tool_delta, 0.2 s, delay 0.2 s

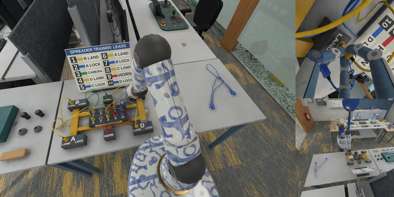R -113 708 560, -30 77 56, -34 -63 69, 6, tips 0 -7 144, 11 6 146, -12 6 145. Base. Camera 1585, 0 81 58, 100 0 0

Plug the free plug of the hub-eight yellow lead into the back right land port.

R500495505500500500501t500506497i471490480m529490481 B500500500
